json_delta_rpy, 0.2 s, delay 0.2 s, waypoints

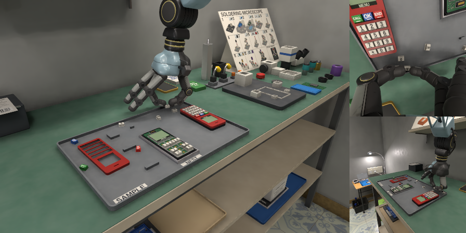R 534 -544 19, 9 11 -99, 63 76 14, 8, tips 0 -17 158, 30 121 161, 0 14 160, -30 120 160. Camera 170 102 345, 41 -80 -44, -89 -46 0

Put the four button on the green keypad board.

{"arm": {"position": {"x": -31.4, "y": 52.0, "z": 33.5}, "rotation": {"roll": -0.7, "pitch": 0.8, "yaw": 4.5}, "grip": 0.04, "thumb": {"thumb_x": 0.0, "thumb_y": 0.0, "thumb_z": -0.6}, "index": {"index_x": 0.0, "index_y": -1.0, "index_z": 0.4}, "middle": {"middle_x": 0.0, "middle_y": -2.0, "middle_z": -1.0}, "ring": {"ring_x": 0.0, "ring_y": -1.9, "ring_z": 2.1}}}
